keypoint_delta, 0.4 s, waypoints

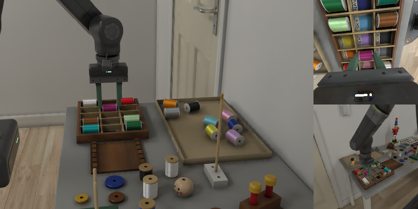R -138 426 1052, 0 100 0, -98 0 -18, 45. Base. Camera 471, 0 38 93, 100 -1 0

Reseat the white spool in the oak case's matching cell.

R495479503 B500500500
